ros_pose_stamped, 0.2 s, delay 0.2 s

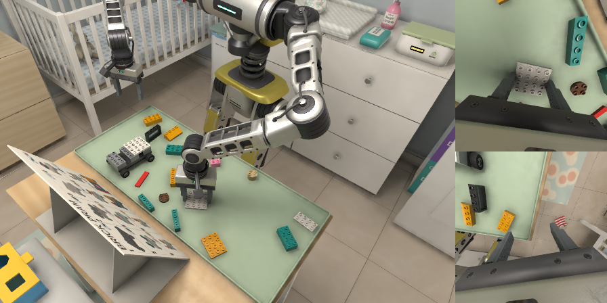R 350 -245 113, 0 0 -100, 50 -87 0, 76. L 435 220 19, 0 0 -100, 65 -76 0, 63. Base. Camera 789 657 787, -52 -48 -71, -71 71 4
right_pose: {position: {x: 0.3500, y: -0.2447, z: 0.1130}, orientation: {x: 0.966, y: 0.257, z: 0.001, w: 0.002}}
right_gripper: {position: 0.0755}
left_pose: {position: {x: 0.4349, y: 0.2200, z: 0.0190}, orientation: {x: 0.938, y: 0.347, z: 0.000, w: 0.001}}
left_gripper: {position: 0.0628}
base: {forward: 0.0000, left: 0.0000, turn_left: 0.000}

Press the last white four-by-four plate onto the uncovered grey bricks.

right_pose: {position: {x: 0.3498, y: -0.2447, z: 0.1128}, orientation: {x: 0.966, y: 0.257, z: 0.001, w: 0.002}}
left_pose: {position: {x: 0.4378, y: 0.2115, z: 0.0441}, orientation: {x: 0.945, y: 0.326, z: 0.000, w: 0.001}}
left_gripper: {position: 0.0530}
base: {forward: -0.0001, left: 0.0001, turn_left: 0.000}
